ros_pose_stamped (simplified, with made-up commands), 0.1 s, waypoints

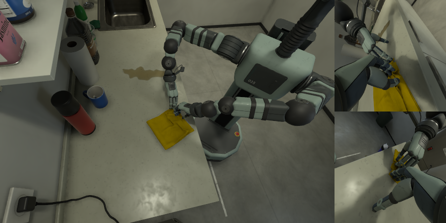R 368 -345 13, 6 -5 -100, 63 77 0, 81, tips 12 -10 103, 18 89 104, 3 90 106, -11 91 103. L 425 -250 22, 21 -9 -97, 28 96 -3, 18, tips 13 -24 104, 17 -55 106, 3 -55 105, -11 -55 102. Camera 823 -136 755, -44 -22 -87, -55 83 7
right_pose: {position: {x: 0.3683, y: -0.3452, z: 0.0130}, orientation: {x: 0.336, y: 0.941, z: -0.012, w: 0.035}}
right_gripper: {position: 0.0806}
right_thumb: {thumb_x: 0.0122, thumb_y: -0.0102, thumb_z: 0.1033}
right_index: {index_x: 0.0179, index_y: 0.0892, index_z: 0.1038}
right_middle: {middle_x: 0.0033, middle_y: 0.0899, middle_z: 0.1057}
right_ring: {ring_x: -0.0108, ring_y: 0.0905, ring_z: 0.1026}
left_pose: {position: {x: 0.4245, y: -0.2497, z: 0.0224}, orientation: {x: 0.137, y: 0.984, z: -0.032, w: 0.110}}
left_gripper: {position: 0.0181}
left_thumb: {thumb_x: 0.0126, thumb_y: -0.0239, thumb_z: 0.1045}
left_index: {index_x: 0.0174, index_y: -0.0547, index_z: 0.1056}
left_middle: {middle_x: 0.0032, middle_y: -0.0545, middle_z: 0.1052}
left_ring: {ring_x: -0.0108, ring_y: -0.0551, ring_z: 0.1019}

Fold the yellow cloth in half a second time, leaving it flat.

right_pose: {position: {x: 0.3684, y: -0.3420, z: 0.0266}, orientation: {x: 0.337, y: 0.941, z: -0.012, w: 0.027}}
right_thumb: {thumb_x: 0.0123, thumb_y: -0.0103, thumb_z: 0.1036}
right_index: {index_x: 0.0185, index_y: 0.0896, index_z: 0.1034}
right_middle: {middle_x: 0.0032, middle_y: 0.0893, middle_z: 0.1059}
left_pose: {position: {x: 0.4289, y: -0.2432, z: 0.0429}, orientation: {x: 0.033, y: 0.994, z: -0.031, w: 0.097}}
left_gripper: {position: 0.0297}
left_thumb: {thumb_x: 0.0126, thumb_y: -0.0178, thumb_z: 0.1045}
left_index: {index_x: 0.0174, index_y: -0.0609, index_z: 0.1056}
left_middle: {middle_x: 0.0032, middle_y: -0.0610, middle_z: 0.1052}
left_ring: {ring_x: -0.0108, ring_y: -0.0615, ring_z: 0.1019}
